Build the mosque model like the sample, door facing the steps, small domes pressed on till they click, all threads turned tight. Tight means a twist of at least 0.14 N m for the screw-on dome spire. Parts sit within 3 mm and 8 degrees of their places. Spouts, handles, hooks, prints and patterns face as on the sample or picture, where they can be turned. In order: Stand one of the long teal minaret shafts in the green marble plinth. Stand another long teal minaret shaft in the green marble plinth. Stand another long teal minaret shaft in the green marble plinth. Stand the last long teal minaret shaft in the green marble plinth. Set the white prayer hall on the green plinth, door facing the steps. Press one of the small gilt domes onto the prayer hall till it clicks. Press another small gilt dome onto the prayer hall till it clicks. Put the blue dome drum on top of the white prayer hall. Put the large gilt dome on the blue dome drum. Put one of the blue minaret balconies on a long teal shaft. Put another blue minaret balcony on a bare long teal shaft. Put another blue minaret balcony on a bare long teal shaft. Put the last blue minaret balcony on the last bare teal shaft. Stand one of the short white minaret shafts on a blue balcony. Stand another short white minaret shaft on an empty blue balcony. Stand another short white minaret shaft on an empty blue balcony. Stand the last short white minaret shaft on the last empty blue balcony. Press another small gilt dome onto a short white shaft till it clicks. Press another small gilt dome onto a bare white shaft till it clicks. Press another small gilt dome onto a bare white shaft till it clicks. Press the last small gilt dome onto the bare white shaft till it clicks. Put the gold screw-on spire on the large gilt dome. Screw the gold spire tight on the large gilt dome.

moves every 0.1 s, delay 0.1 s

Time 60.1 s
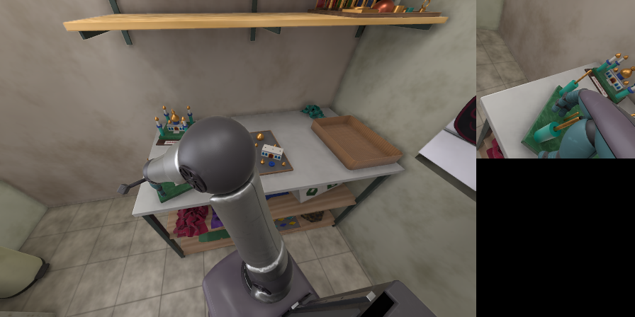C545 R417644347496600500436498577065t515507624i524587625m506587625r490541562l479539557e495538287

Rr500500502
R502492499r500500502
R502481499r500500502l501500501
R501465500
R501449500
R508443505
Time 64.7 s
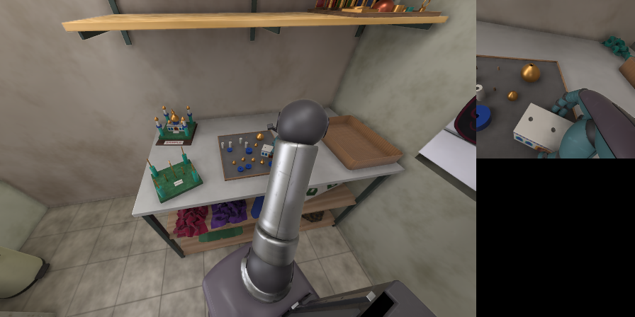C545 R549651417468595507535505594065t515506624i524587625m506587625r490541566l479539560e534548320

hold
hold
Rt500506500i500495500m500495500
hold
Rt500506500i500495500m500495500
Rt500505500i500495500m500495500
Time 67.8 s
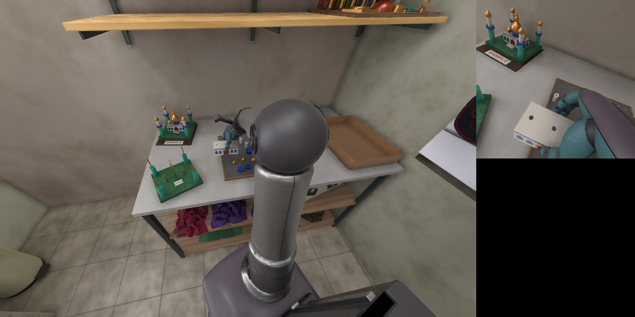C545 R481622392469595490483505598048t515515624i523578625m506578625r490542556l478541551e517535292

R432481476500483500500
R433481476500484501500
R432481476500484501500
R433482476500484501500
R433482476500484500500
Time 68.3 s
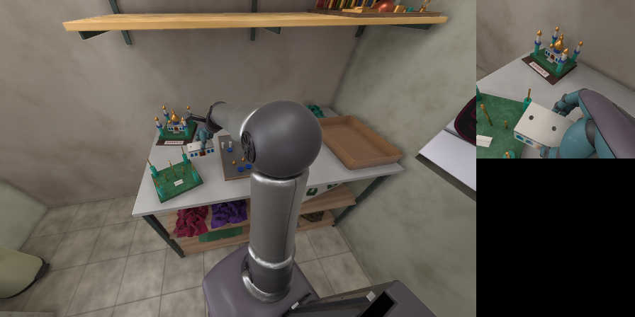C545 R454615383472595483461505592048t515515624i523578625m506578625r490542556l478541551e514535292

R434484476500485500500
R439490477500488500500
R446498480500492501500
R461507485
R475514490
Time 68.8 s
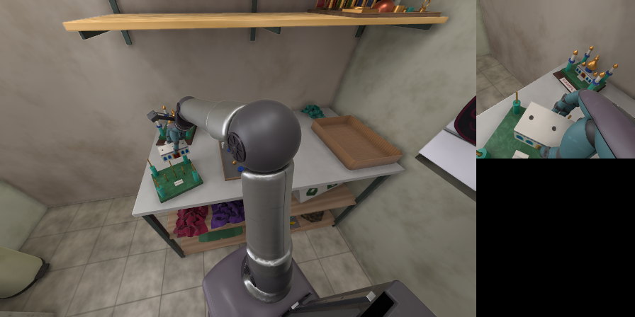C545 R429612374476595479446505584048t515515624i523578625m506578625r490542556l478541551e509537295

R488512495
hold
hold
hold
hold
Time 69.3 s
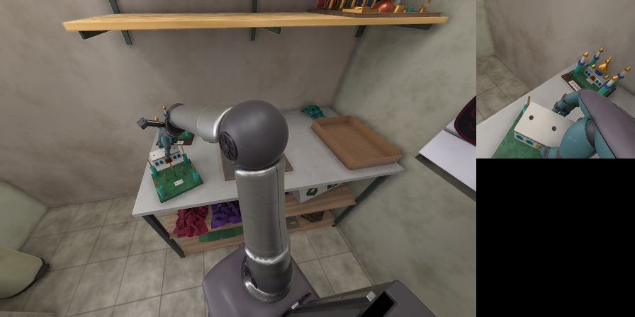C545 R424616372475595479445505583048t515515624i523578625m506578625r490542556l478541551e507537297

hold
hold
R503499500
hold
hold
R502498500
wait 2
R501499500500499500500
R502501500
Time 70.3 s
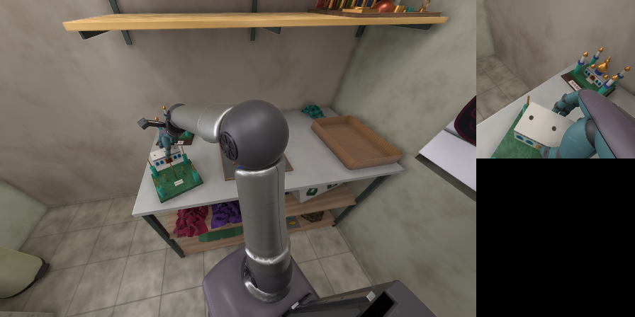C545 R424616372475595479445505583048t515515624i523578625m506578625r490542556l478541551e507537297

R502503500500499501500
R502505499
R502505499
R501506499
R501506500
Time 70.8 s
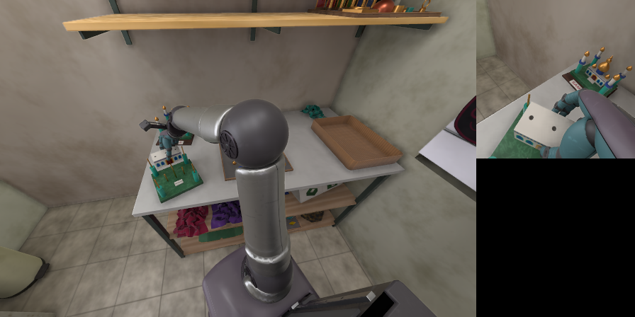C545 R425618372475594478444504583048t515515624i523578625m506578625r490542556l478541551e507537298

R501506500
R502505500
R502505500
R502504500
hold
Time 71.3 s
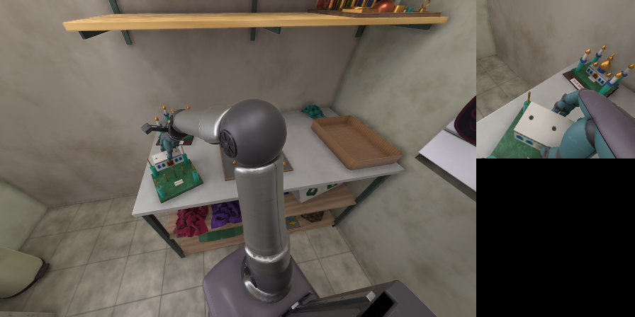C545 R425621372475594478444504583048t515515624i523578625m506578625r490542556l478541551e507538299

hold
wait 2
R501503499
R501508499
R501514499
R501517500
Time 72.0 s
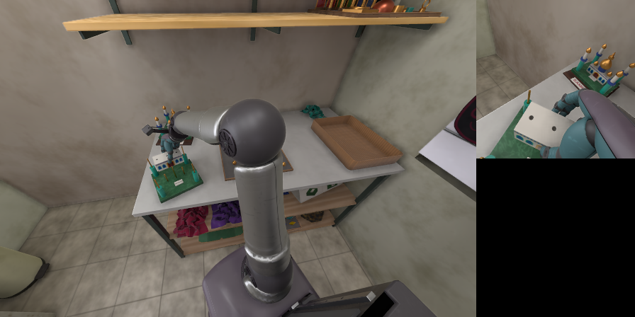C545 R425623372475594478444504583048t515515624i523578625m506578625r490542556l478541551e507538300

R501519500
R501519499
R501517499
R502514499
R502511500
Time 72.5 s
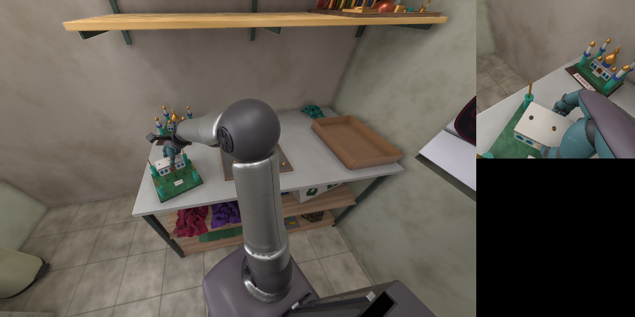C545 R424631372475594478444504583048t515515624i523578625m506578625r490542556l478541551e505539303

R502509500
R501507500
R501507499
R501507499
R501509499
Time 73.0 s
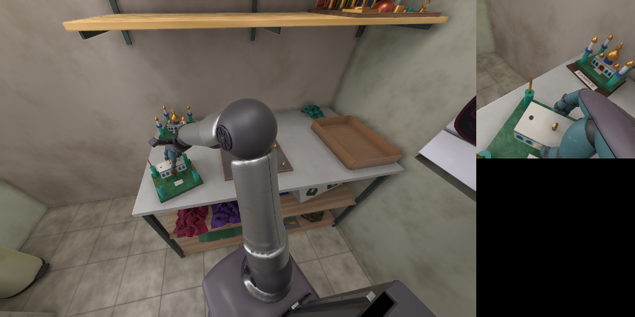C545 R425635372475594478444504583048t515515624i523578625m506578625r490542556l478541551e505540305

R501512500
R502515500
R502517500
R502518500
R501517499
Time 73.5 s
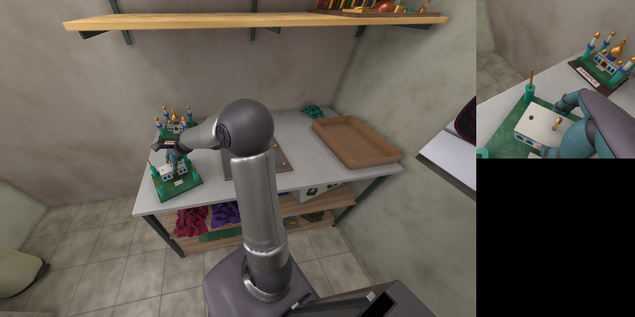C545 R425641372475594478444504583048t515515624i523578625m506578625r490542556l478541551e504542308

R501516499
R501513500
R501511500
R501508499
R501505499
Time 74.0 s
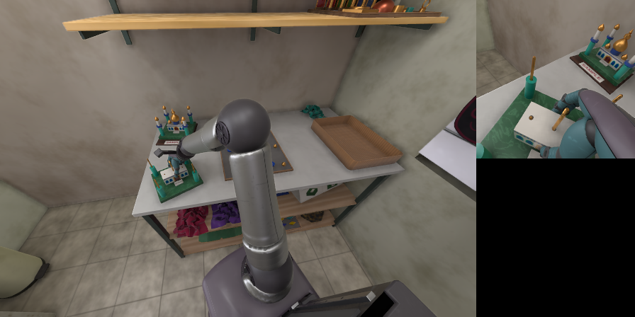C545 R425647372475594478444504583048t515515624i523578625m506578625r490542556l478541551e504544312

hold
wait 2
R501500500t502529493i499485498m500486497r500501499
Rt500510499i500495500m500495499r500501500
Rt500499500i500501500m500501500r500499500
Rt500497500i500503500m500503500r500499500
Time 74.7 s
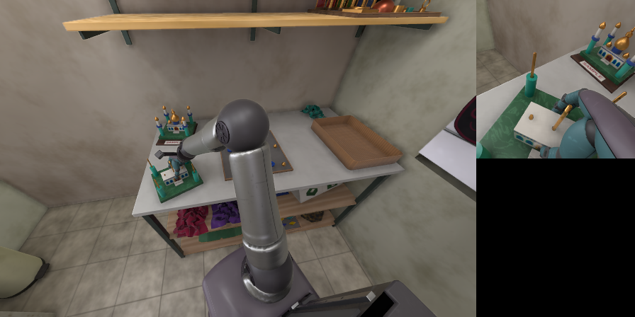C545 R424648372475594478444504583050t515515625i523579626m506579626r490543556l478541551e504544313

Rt500495500i500505500m500505500
Rt500490500i500510500m500510500r500499504l500499501
Rt500492500i500507500m500506500l500498505
Rt500497500i500502500r500499508l500499504
R502498499m500499500l500499503
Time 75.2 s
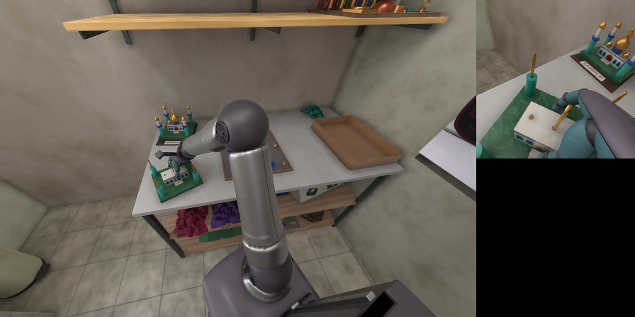C545 R424648372475594478444504583068t515505625i523588626m506588626r490541561l478540555e504544313

R502488499l500500502
R501475499t500501500r500500502e499492483
R501459500l501500502e500488474
R500446499r500500501
R501436500l500500502
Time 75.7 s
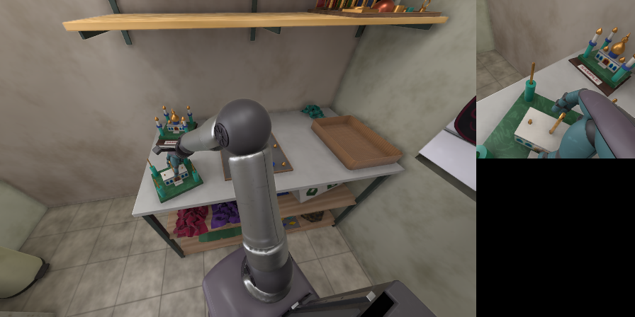C545 R425641372475594478444504583066t515506625i523587626m506587626r490540565l478540557e504542309

R505433501l500500502
R517438505501503499500
R531450510502506498500
R545472515503512496500
R554493518504517495500
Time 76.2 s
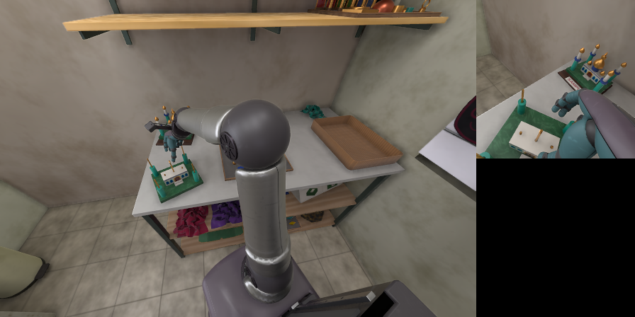C545 R430617374475595481447504585066t515506625i523587626m506587626r490540566l479539560e508537296

R559511519504520493500
R559521519504522492500
R558527519504522492500
R557530519503523492500
R556531519503523492500
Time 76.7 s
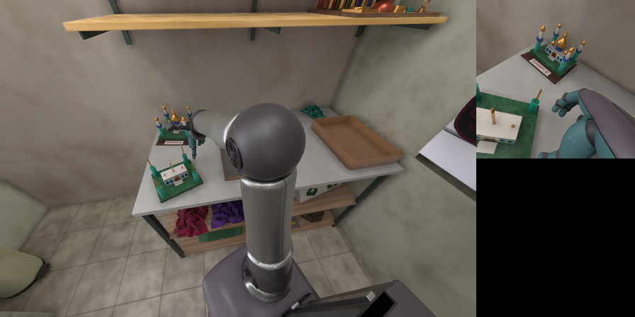C545 R452623383480598492473503596066t515506625i523587626m506587626r490540566l479539560e510535290

R556531519503522491500
R555531520502522491500
R556531520501522491500
R555530520501523491500
R555530519501522491500
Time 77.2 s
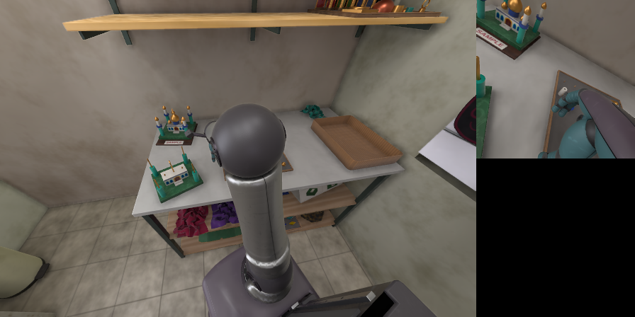C545 R477637392492600499508502600066t515506625i523587626m506587626r490540566l479539560e503537293

R550528518501519492500
R545526516500515494500
R536523513500510496500
R528519509
R517513505
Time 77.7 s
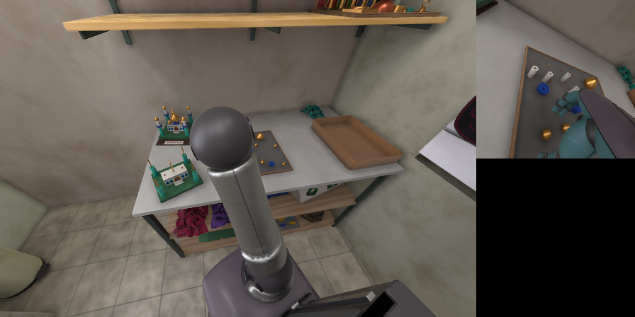C545 R494647398499600500527500596066t515506625i523587626m506587626r490540566l479539560e494542301

hold
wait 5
R500499499
hold
hold
hold
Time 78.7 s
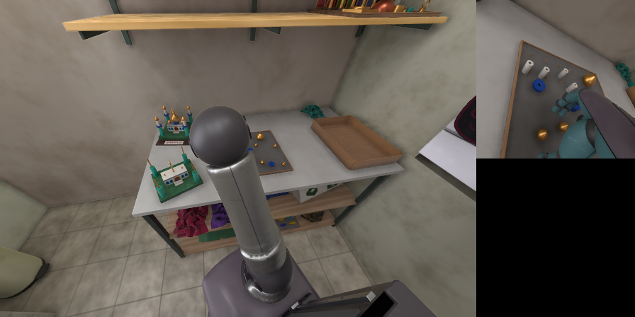C545 R496649399500600500528500596066t515506625i523587626m506587626r490540566l479539560e494542302

R500505500500501500500t500505500i500496500m500494500
R500511500t500511500i500490500m500488500
R500516499t500511500i500490500m500488500
R501517499t500510500i500489500m500488500
R502515499t500509500i500494500m500494500
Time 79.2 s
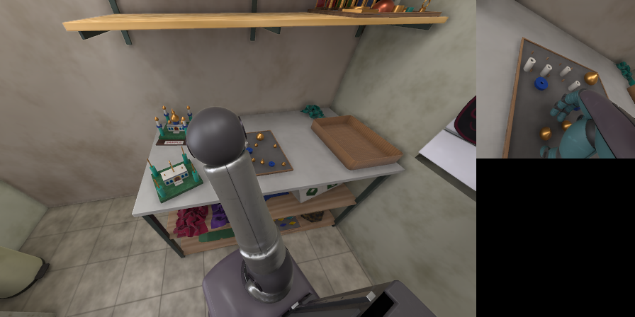C545 R495653399500600500528500596043t515517625i523576626m506574626r490540566l479539560e491544304

R501512500t500503500i500494500m500496500
Rt500503500
Rt500502499i500496499m500497499
R501501499t501508499i500495499m500496499r500500498l500500498
Rt500501500i501500500m501500500r499500500l500499500
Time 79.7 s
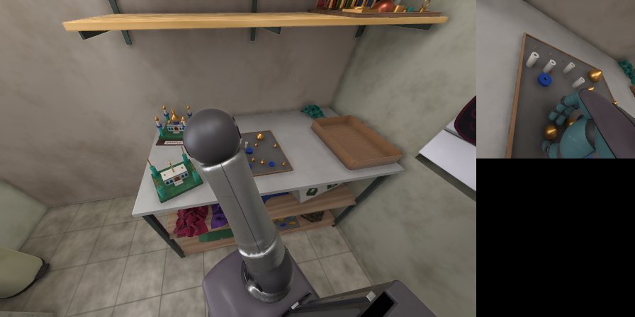C545 R495656399500600500528500596029t515524624i523568625m506568625r490540565l478539559e490545306

Ri500502500r500500501
Rm500502500
Rt500504500i500495500m500495500
Ri500496500
Rt500506500i500495500m500495500
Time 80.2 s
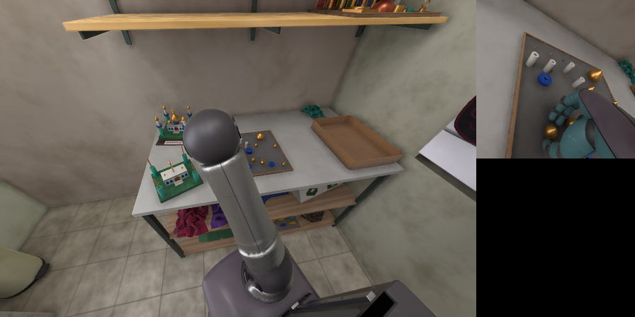C545 R496656399500600500528500596024t515527624i524566625m507566625r490540566l478538560e490545306

Rt500505500i500495500m500495500
Rt500504500m500495500
Rt500504500i500495500m500495500
Rt500499500i500495500m500500499
Ri500495500
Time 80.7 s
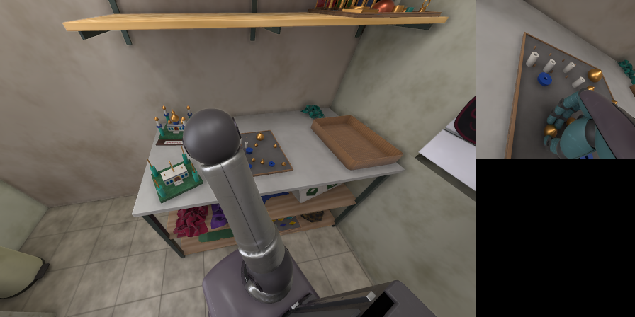C545 R496656399500600500528500596016t515530625i524561626m507561626r490540566l478538560e490545306

Rt500506499i500499500m500497499
Rt501512497i499498499m500494499r500500498l501501498
Rr500500497
Ri499496498l501501497
R500493499t501510497m499494498r500500497
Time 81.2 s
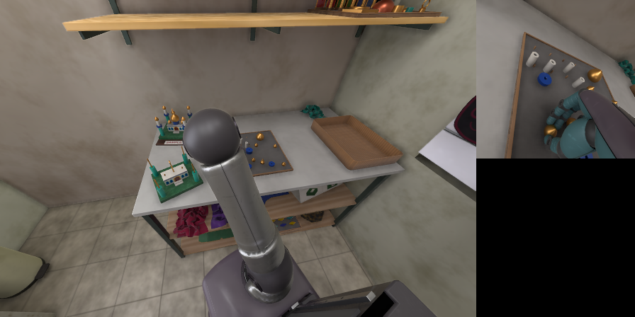C545 R496656399500600500528500596014t515531625i524560626m507561626r490540564l479539557e490545306

R497482498r500500497l500500498
R486472495500496500500t500510497l500500498
R468466489500491500500m500494497r500500497l500500498
R451466483500484500500t500511497l500501498
R441467479500480500500r500500497l500501498
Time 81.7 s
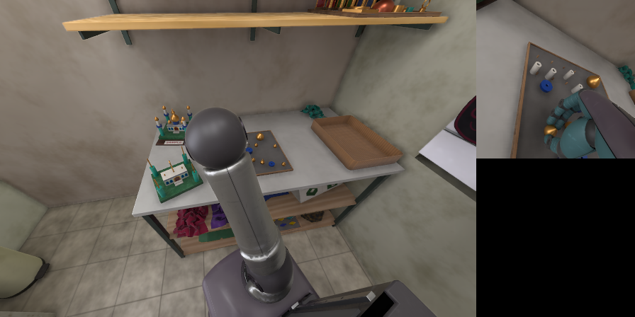C545 R487647396500600500521500598013t516532624i524560625m506560625r491540560l479540554e493541299

R436469477500477500500l500501498
R434470477500475500500i499495499r500501498l500501498
R433470477500474500500t500512497m499493497l500501498
R433470477500474500500r499501499
R433472476500475501500i499495498r499501499
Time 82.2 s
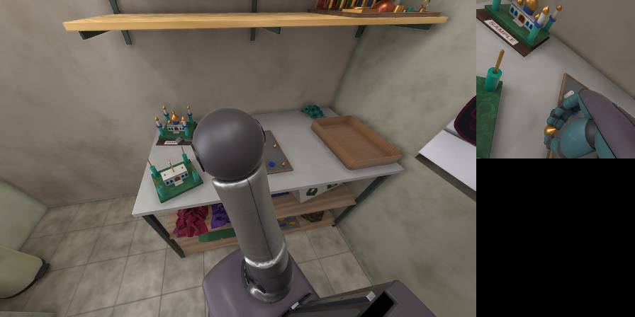C545 R461635388501600500488500599013t516532625i524560626m506560625r490541557l478542551e499538292

R432477475500475501500
R435488477500477501500t500512496r500501499
R442503480500482501500t500513496r500501499
R456516484499488500500m500492497
R472525489
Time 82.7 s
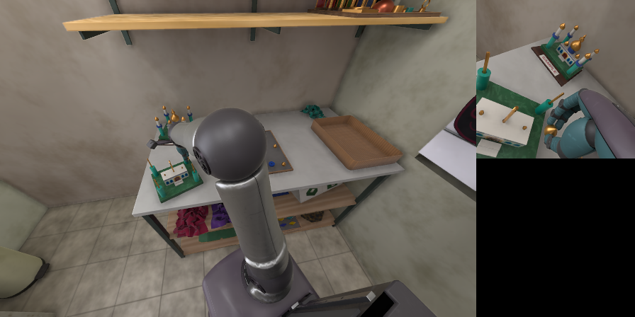C545 R436632379500600500460500592013t515532624i523559625m506560625r490542556l478542551e497538293

R487522494500497501500
R496515497
hold
hold
R501500500500500500500
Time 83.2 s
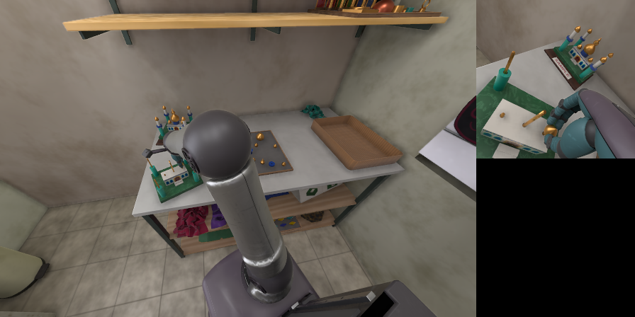C545 R433638378500600500458500591013t515532624i523559625m506560626r490542556l478542551e494540294

R501499500
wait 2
R501501500
R501502500
R501504500
R501505500
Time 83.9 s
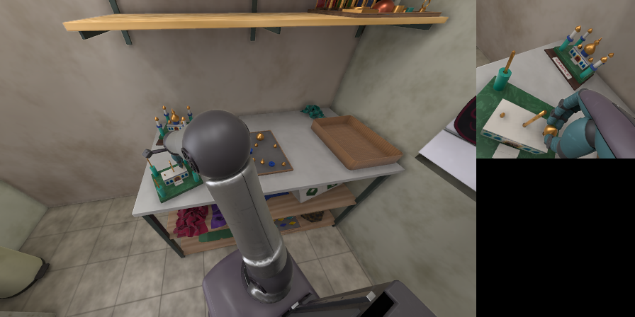C545 R433638378500600500458500591013t515532624i523559625m506560626r490542556l478542551e494540295

R501505500
R501505500
R501506499t499512496m500491495
R501506499
hold
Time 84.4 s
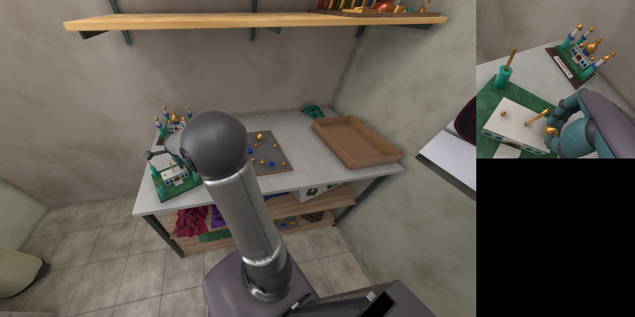C545 R433640378500600500458500591013t515532624i523559625m506560625r490542556l478542551e493540295

hold
hold
R501501500t500516495m500491496
R501503500t501520494i499493498m500489495
R501505500
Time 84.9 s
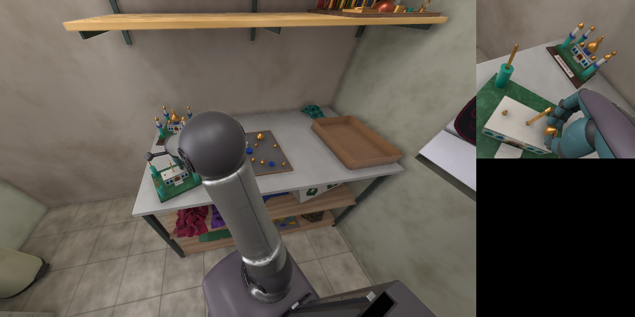C545 R433642378500600500458500591013t515531624i523559625m506560625r490542556l478542551e492541296

R501508500t501520493
R501510499
R501512499
R501513499
R501514499t503522493i499493498m499491497
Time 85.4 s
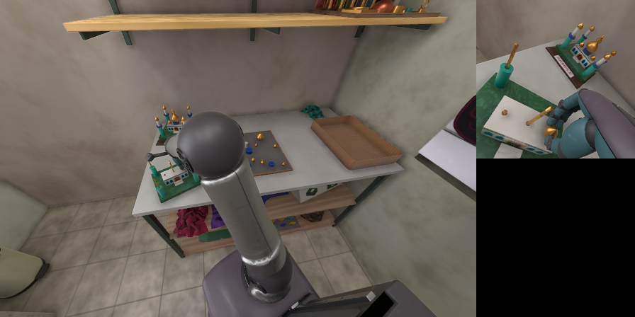C545 R432642378499600501458499591013t514531624i524557625m507559624r490542556l478542551e491541296

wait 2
R501511499
R502508499
R502505499
R501502500
R501499500
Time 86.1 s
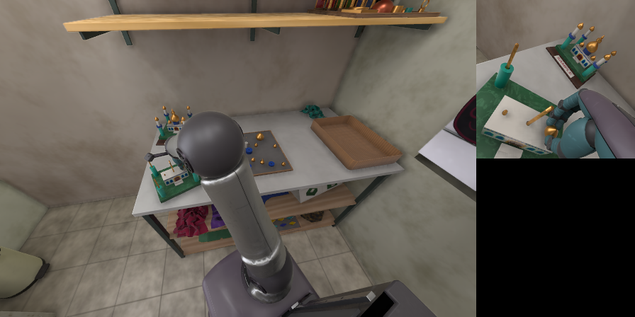C545 R432642378499600501458499591012t514531624i524557625m506560625r490542556l478542551e491541296

R501497500
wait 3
R501497500
R501496500i498493497m499490495
hold
hold
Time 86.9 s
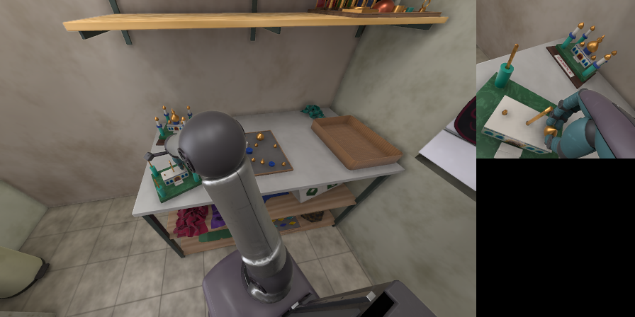C545 R433642378500600500458500591012t515532624i524558625m506560625r490542556l478542551e492541296

R501499499
hold
hold
hold
hold
hold
Rt502520493
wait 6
Rt501511497i499496499m500494498
Rt500501500i500499500m500499500
Rt500498500i500502500m500502500
Rt500496500i500504500m500504500
Rt500492500i500510500m500509500r500499502l500499501
Rt501492500i500510500m500509500r500499504l500499504
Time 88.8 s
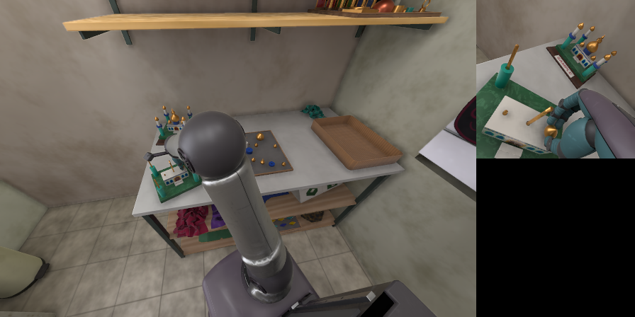C545 R433642378500600500458500591018t514529625i524561625m506563626r490542556l478542551e492541295

Rt501496500m500506500l500499503
Rr500499506l501499505
Rm501500500l500500503
Rr500499505l500500503
R502493500r500500502l500500502
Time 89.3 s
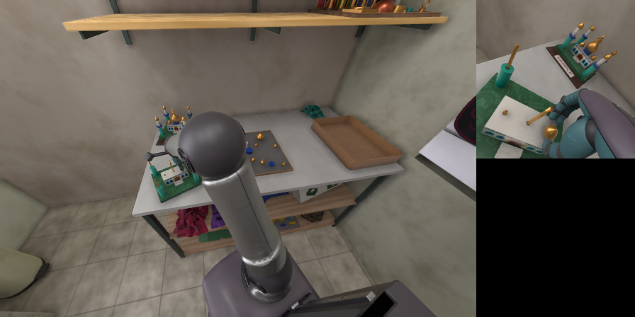C545 R433642378500600500458500591032t515523625i524570625m506570626r490540564l478540557e492541295

R502480501r500500502
R510467503500501500500
R524460508500504500500l501500501
R542465514500509500500
R556480519500514500500l500499501
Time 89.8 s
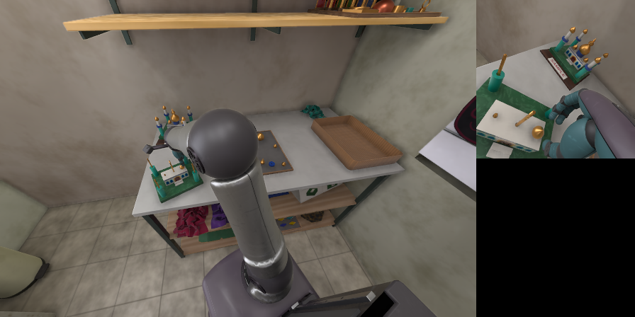C545 R437632379500600500459500591032t515523625i524570625m507570626r490540566l479540559e496539293

R566496523500517500500l500499501
R570509524500519500500
R570516525500520500500
R570520524500521500500
R570522524500521500500
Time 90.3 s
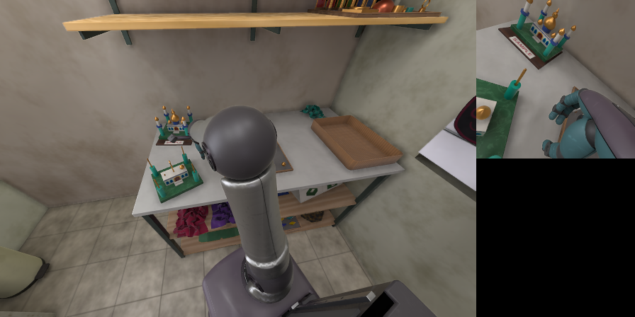C545 R464633390500600500485500599032t515523625i524570625m507570626r490540566l478539560e502537292

R571522523500521500500
R570522523500520500500
R570522523500520500500
R567521523500519500500
R562520521500517499500
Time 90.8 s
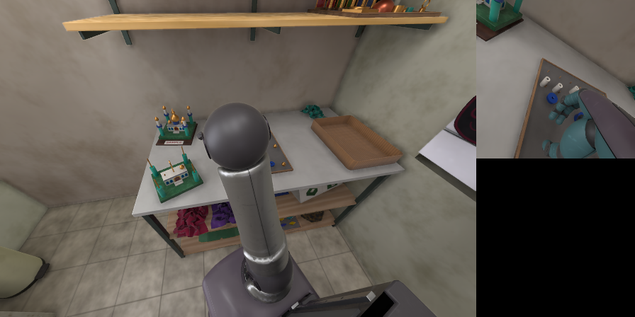C545 R492642399499600500513500599032t515523625i524570625m507570626r490540566l478539560e500539300

R553518518501513499500
R542517514501508499500
R529514509
R517509505500502500500
hold
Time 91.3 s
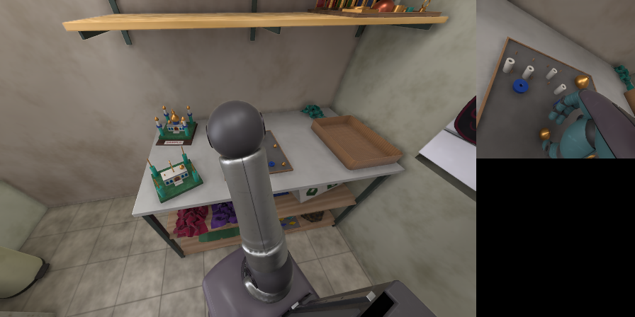C545 R507648405500600500525500597032t515523625i524570625m507570626r490540566l478539560e500542307

hold
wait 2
R500505499
R500510499
R501515499
R501517499
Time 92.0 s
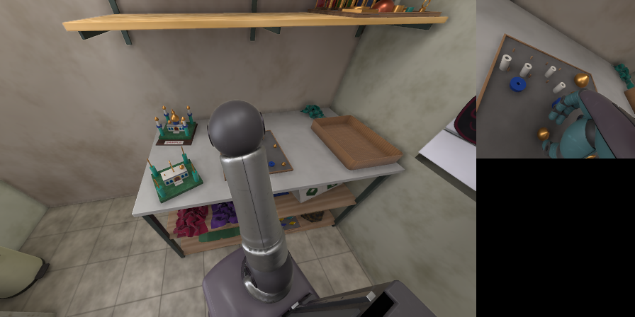C545 R508651405500600500525500597032t515523625i524570625m507570626r490540566l478539560e500544310

R501515499
R500512499
hold
hold
hold
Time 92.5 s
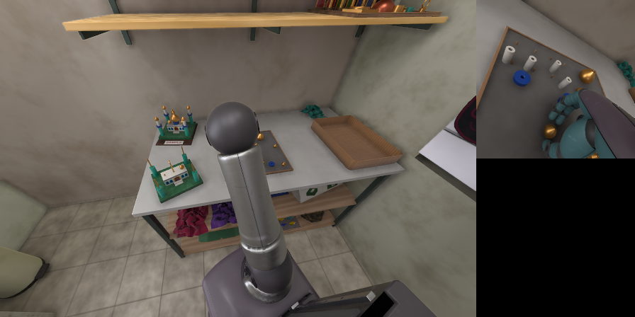C545 R508656405500600500525500597032t515523625i524570625m507570626r490540566l478539560e498545312

hold
Rt500506500i500496501m500494500
hold
Rt500506500i500495500m500494500
Rt500505500i500493500m500494500
Rt500505500i500493500m500494500
